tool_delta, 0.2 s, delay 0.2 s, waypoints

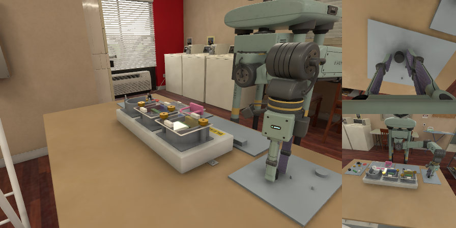R 233 285 385, 1 100 0, 67 0 74, 37. Base. Camera 309, -1 34 94, 100 3 0

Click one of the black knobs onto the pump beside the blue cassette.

R500500500501501500479 B500500500
